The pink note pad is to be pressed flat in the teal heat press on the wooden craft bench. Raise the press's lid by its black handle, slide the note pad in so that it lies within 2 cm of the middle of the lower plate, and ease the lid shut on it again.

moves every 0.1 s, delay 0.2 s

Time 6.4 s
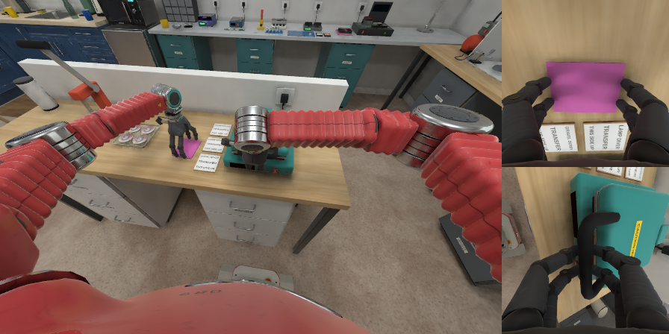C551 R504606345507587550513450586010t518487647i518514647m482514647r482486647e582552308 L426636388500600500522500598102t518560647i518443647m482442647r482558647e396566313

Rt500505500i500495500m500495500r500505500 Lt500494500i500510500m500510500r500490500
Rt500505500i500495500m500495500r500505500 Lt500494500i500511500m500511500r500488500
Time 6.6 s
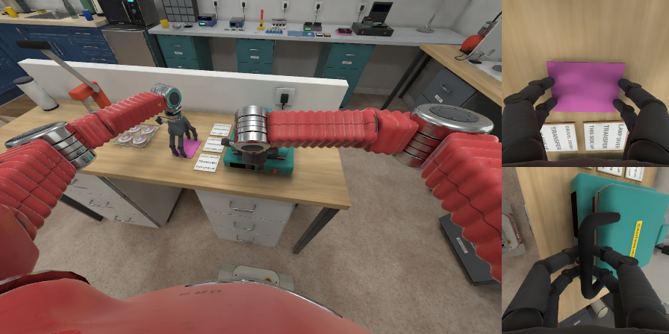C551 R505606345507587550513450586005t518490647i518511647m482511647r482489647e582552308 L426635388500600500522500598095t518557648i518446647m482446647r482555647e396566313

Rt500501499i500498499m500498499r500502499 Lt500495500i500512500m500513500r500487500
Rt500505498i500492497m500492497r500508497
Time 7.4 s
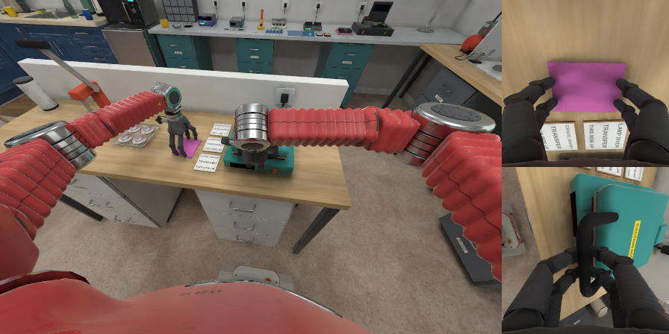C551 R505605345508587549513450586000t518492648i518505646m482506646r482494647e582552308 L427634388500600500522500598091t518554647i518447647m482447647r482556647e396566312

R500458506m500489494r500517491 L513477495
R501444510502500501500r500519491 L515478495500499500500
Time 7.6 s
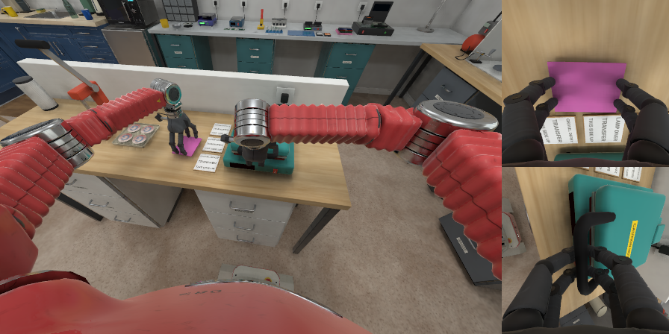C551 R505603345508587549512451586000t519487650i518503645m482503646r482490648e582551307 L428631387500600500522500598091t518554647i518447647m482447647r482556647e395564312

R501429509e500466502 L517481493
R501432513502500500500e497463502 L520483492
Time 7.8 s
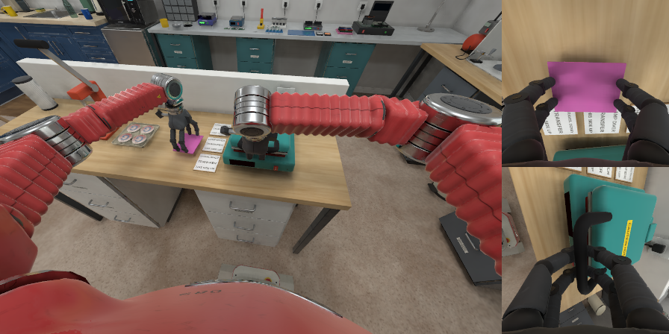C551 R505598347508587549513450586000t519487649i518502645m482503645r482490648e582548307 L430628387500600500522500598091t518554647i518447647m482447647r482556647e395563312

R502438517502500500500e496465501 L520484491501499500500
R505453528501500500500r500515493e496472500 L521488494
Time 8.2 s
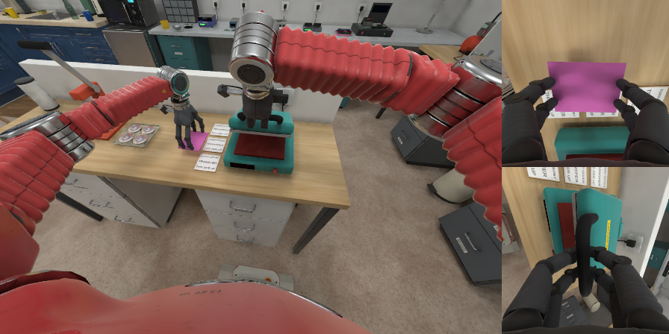C551 R506575355508585552512447584000t518491648i518502645m482504645r482493647e581536310 L438621386500600500521500598091t518554647i518447647m482447647r482556647e397562316

R507457539 L521488493500498499500
R508459544502501500500 L523487494
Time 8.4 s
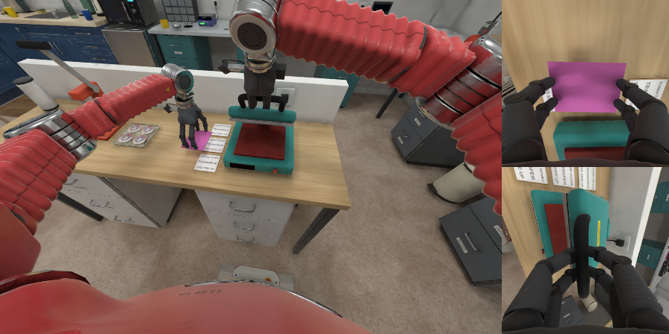C551 R507565361508585553512447584000t518491648i518502645m482504645r482493647e580530309 L443619384499600500520500598091t518554647i518447647m482447647r482556647e398561315

R509464547502501500500 L524488495500499500500
R508468547 L529488494499499500500
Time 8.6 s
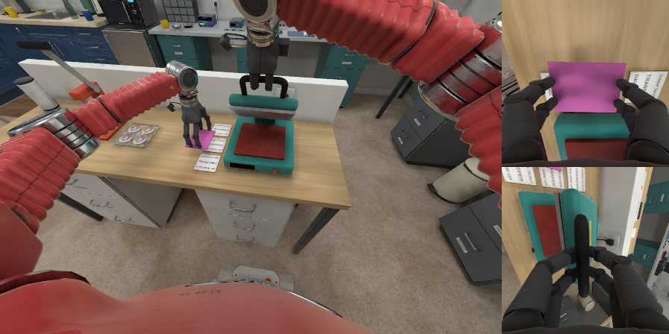C551 R508553372508584554512446583000t518491648i518502645m482504645r482493647e577525309 L448617383500600500518500598091t518554647i518447647m482447647r482556647e399561317

R508474545502500500500 L532489493
R508478542 L539490492500499500500
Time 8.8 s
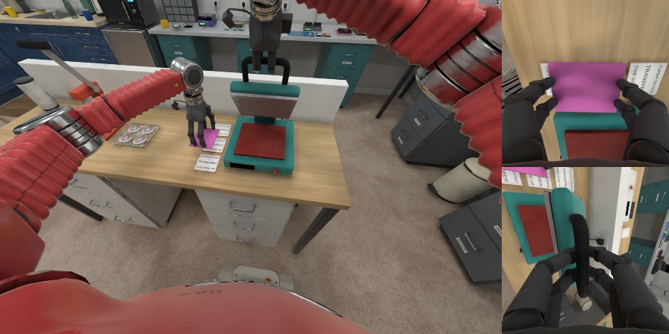C551 R510546381508583555512445582000t518491647i518502645m482504645r482493647e574521309 L453614382500600500518500598091t518554647i518447647m482447647r482556647e401560318

R506485534502500500500 L544492493
R505488528 L551494492500499500500
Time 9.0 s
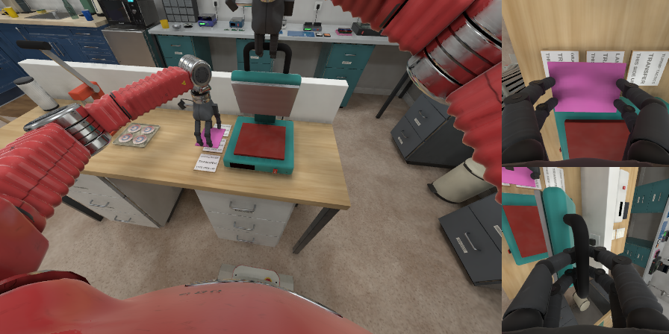C551 R511541390508583555512444582000t518491647i518502645m482504645r482493647e568519309 L460612381500600500517500599091t518554647i518447647m482447647r482556647e405560319

R504492522 L553497493
R504494518 L555499492
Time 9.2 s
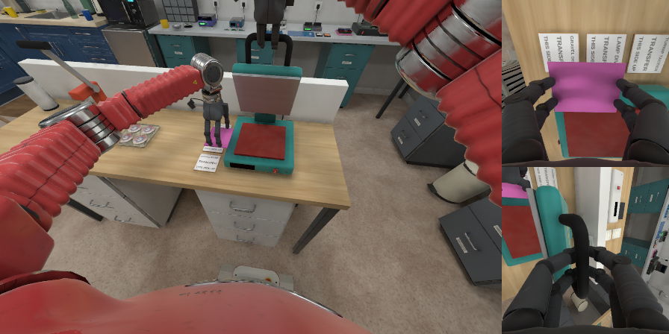C551 R512538397508583556512444582000t518491647i518502645m482504645r482493647e563517309 L470611379500600500516500599091t518554647i518447647m482447647r482556647e410560322

R503494516 L556499492
R502495512t500513495 L555499492
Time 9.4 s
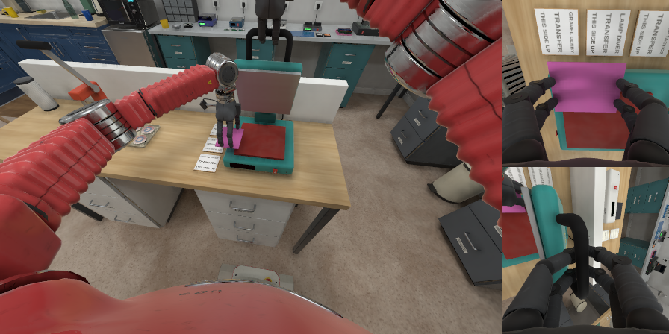C551 R513537401508582556512443582000t518491647i518502645m482504645r482493647e558516309 L481611378500600500516500599091t518554647i518447647m482447647r482556647e418560324

R502497505501501500500t500510496i500495497m500493497r500510495 L550500493501499500500
R502498502t500508497i500500499m500498499r500505497 L540503494
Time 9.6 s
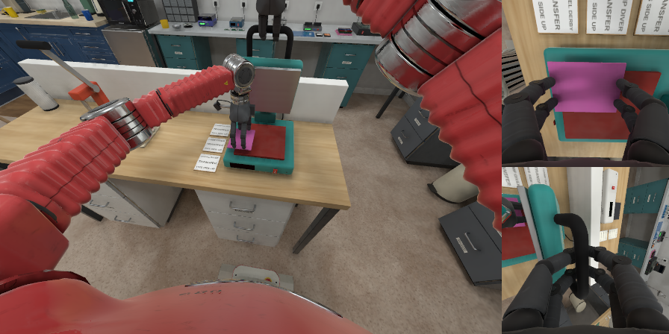C551 R513536404508582556512443582000t518491647i518502645m482504645r482493647e554515308 L493611376500600499516501599091t518554647i518447647m482447647r482556647e427560326

Rt500512495i500496498m500493497r500510495 L528507496
R501499502t500515494i500491496m500489495r500514493 L516507498
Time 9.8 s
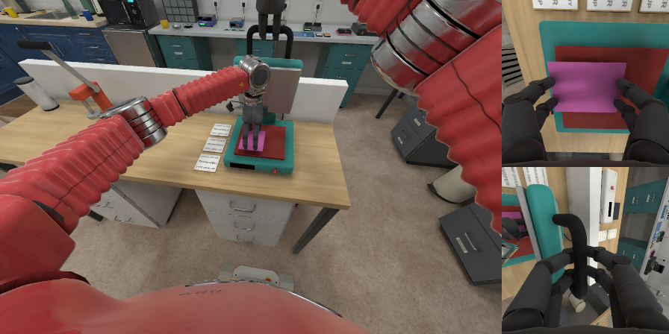C551 R513536405508582556512443581000t518489648i518501644m482504645r482493647e553515308 L501611375500600500515500599091t518554647i518447647m482447647r482556647e436560327

Rm500488495r500515493 L506504499
hold
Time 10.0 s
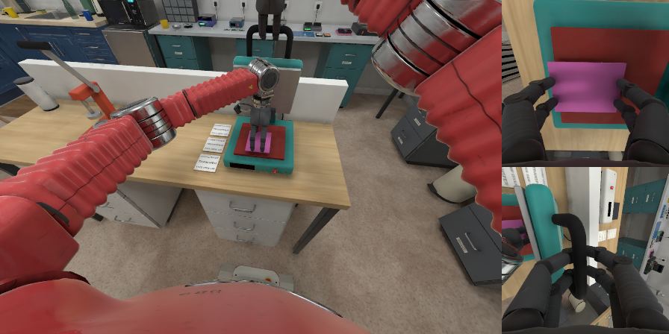C551 R513536405508582557512442581000t518489648i518502644m482505645r482493647e553515308 L508613374499600500515500599091t518554647i518447647m482447647r482556647e441560327

hold
hold
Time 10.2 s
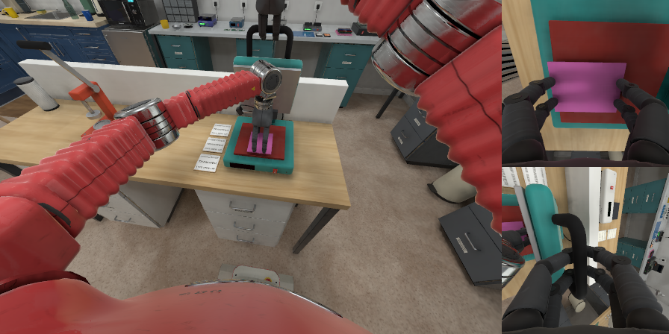C551 R513536405508582557512442581000t518489648i518500644m482504645r482493647e553515308 L509614374500600500515500599091t518554647i518447647m482447647r482556647e443561327

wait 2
L499500501
hold
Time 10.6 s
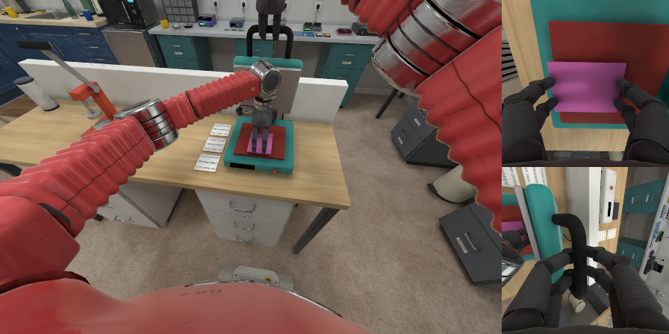C551 R513536405508582557512442581000t518489648i518500644m482504646r482493647e553515308 L509614374500600500515500599091t518554647i518447647m482447647r482556647e442561327

hold
hold
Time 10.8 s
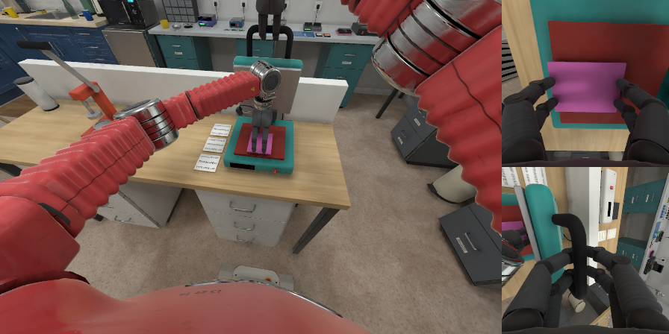C551 R513536405508582557512442581000t518489648i518500644m482504646r482493647e553515308 L509614375500600500515500599091t518554647i518447647m482447647r482556647e442561327

L500502500
L501506500
L501508500
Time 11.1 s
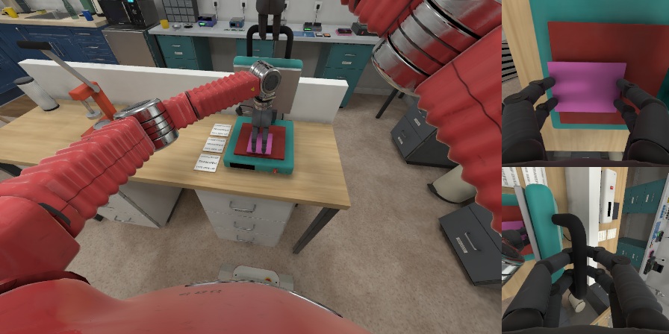C551 R513536405508582557512442581000t518489648i518500644m482504646r482493647e553515308 L509614375500600500515500599091t518554647i518447647m482447647r482556647e442561327

L501507500m500512501r500486501
Lt500497501i500508501m500508501r500490501
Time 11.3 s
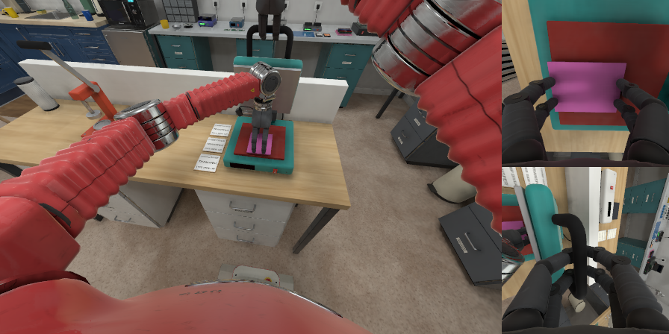C551 R513536405508582557512442581000t518489648i518500644m482504646r482493647e553515308 L509615375500600500515500599091t518554647i518447647m482447647r482556647e442561327

L501500501t500501500i500501500m500501500r500497500
L501499502502500500500t500503500i500496500m500496500r500501500
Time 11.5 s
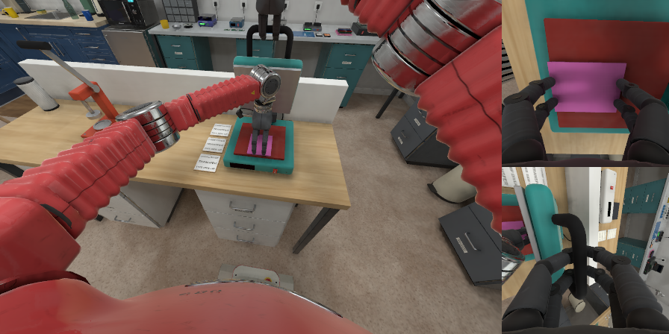C551 R513536405508582557512442581000t518489648i518500644m482504646r482493647e553515308 L509617375500600500515500599091t518554647i518447647m482447647r482556647e443562327

L501498503503500499500t500504499i500495499m500495499r500502500
L500497503506500499500t500503499i500495499m500495499
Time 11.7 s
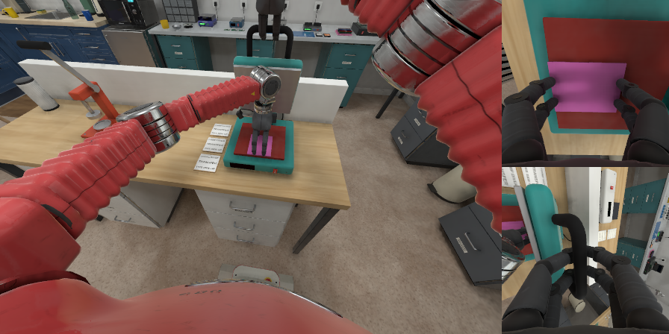C551 R513536405508582557512442581000t518489648i518500644m482504646r482493647e553515308 L509618375500600500515500599091t518554648i518447647m482447647r482556647e443562327

L500496504508500499500m500496499
L501495506510500499500i500499500m500499500
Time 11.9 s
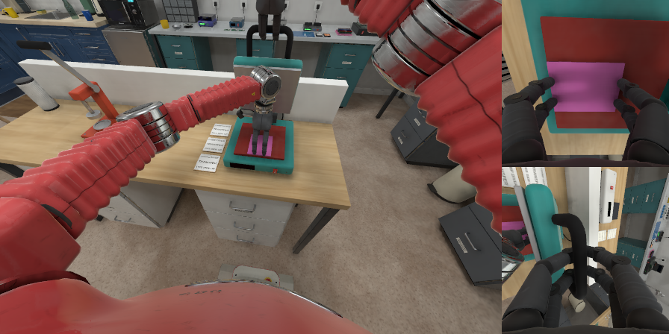C551 R513536405508582557512442581000t518489648i518500644m482504646r482493647e553515308 L509617375500600502515498599096t518556647i518445647m482445647r482556647e443562327

L502494509510500498500
L501494510509500498500i500501500
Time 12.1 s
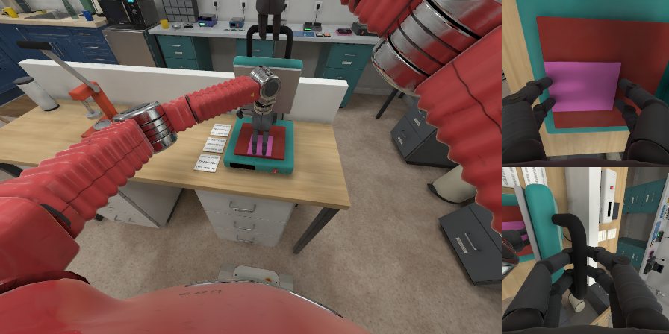C551 R513536405508582557512442581000t518489648i518500644m482504646r482493647e553515308 L509617376501600508515492599100t518558647i518442646m482442646r482558647e441562327

L501495511509500498500m500501500
L502496509507500499500i500501500
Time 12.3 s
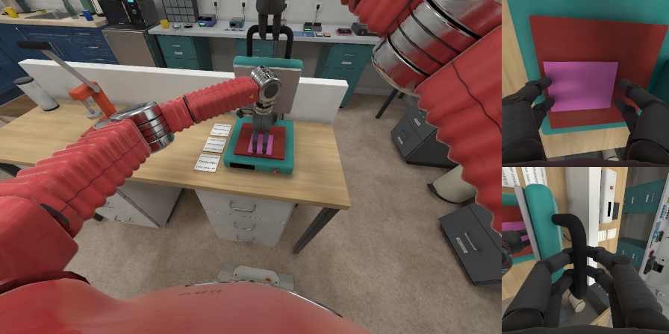C551 R513536405508582557512442581000t518489648i518500644m482504646r482493647e553515308 L510616378502599513515487598100t518557647i518441646m482441646r482558647e439562327

L502497507505500499500m500501500
L501498504
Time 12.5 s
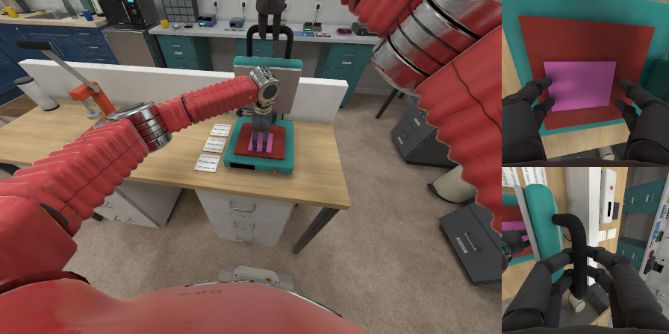C551 R513536405508582557512442581000t518489648i518500644m482504646r482493647e553515308 L510615381503598521514479597100t518558646i518442646m482442647r482558647e438562327

hold
hold
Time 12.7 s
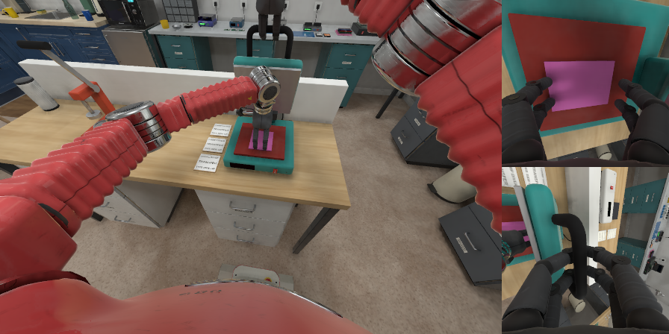C551 R513536405508582557512442581000t518489648i518500644m482504646r482493647e553515308 L510614382504597525514475596099t518558646i518442646m482442646r482558647e437562327

L499493494t500504500i500496500m500496500r500504499
L496486487t500507500i500493500m500493500r500507499
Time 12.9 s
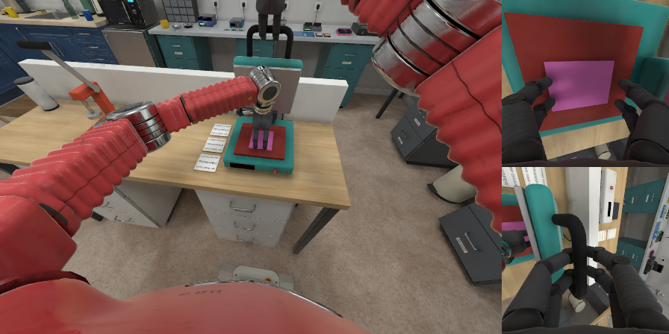C551 R513536405508582557512442581000t518489648i518500644m482504646r482493647e553515308 L511614383504597525514474596099t518558646i518442646m482442646r482558647e437562327

L489479482t500510500i500490500m500490500r500510500
L479476481t500510500i500489500m500489500r500511500
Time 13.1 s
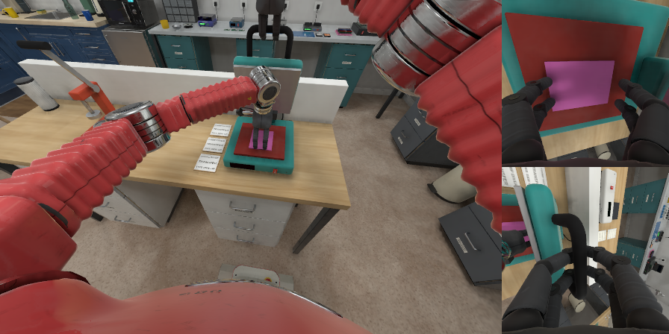C551 R513536405508582557512442581000t518489648i518500644m482504646r482493647e553515308 L510613382504597525514474596100t518558647i518442646m482442647r482558647e437562327

L464478485t500508501i500490500m500490500r500510500
L452483491
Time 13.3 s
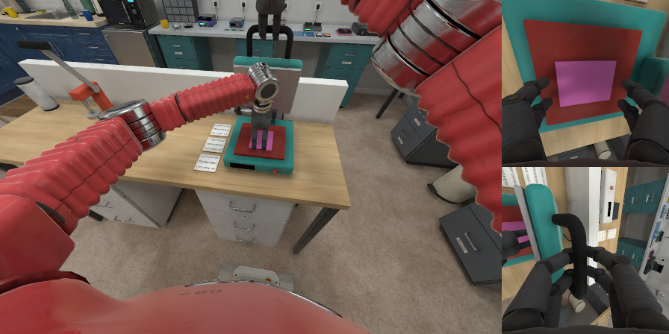C551 R513536405508582557512442581000t518489648i518500644m482504646r482493647e553515308 L509611379504597526514474595109t518562647i518438647m482438647r482562646e433561327

L445485494t500504500
R501499501 L444486495
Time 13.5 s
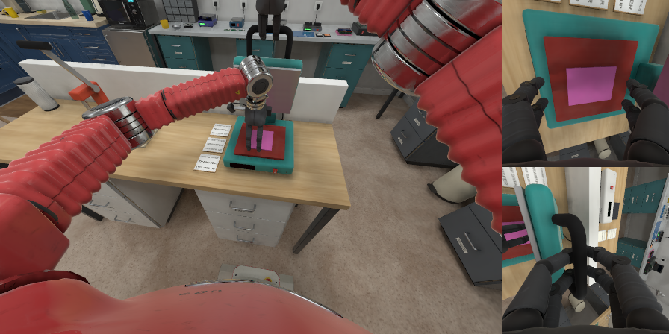C551 R513536405508582557512442581000t518489648i518500644m482504646r482493647e553515308 L502605375504596526514473595126t518570647i518429646m482429646r482571646e425559326

R500501495 L444487498
R499504486e518500502 L443488502
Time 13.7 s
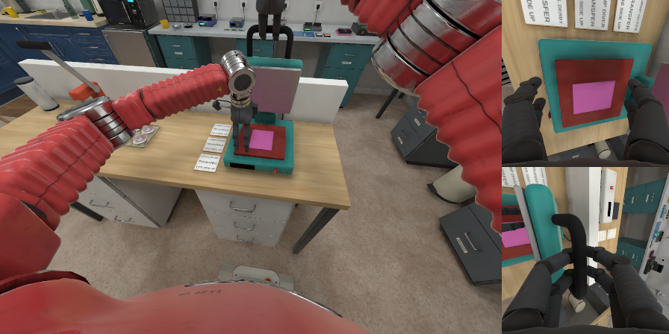C551 R513536405508582557512442581000t518489648i518500644m482504646r482493647e553515308 L491602374504596526514473595126t518573647i518426646m482426646r482574646e415558324

R497508475 L443489505
R495511465498500500500 L444490506
